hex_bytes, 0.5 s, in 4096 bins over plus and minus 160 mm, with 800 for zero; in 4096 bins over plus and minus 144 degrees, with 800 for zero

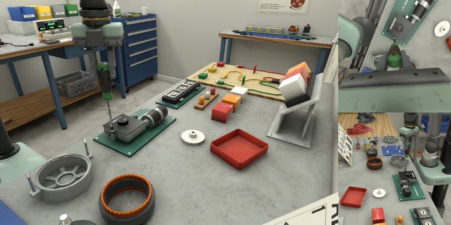R -166 191 554, 0 100 0, 100 0 3, 31. Base. Camera 415, 0 48 88, 100 0 0

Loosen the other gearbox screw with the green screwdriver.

7FF7EB7FE7FD7FC487CDD800800800
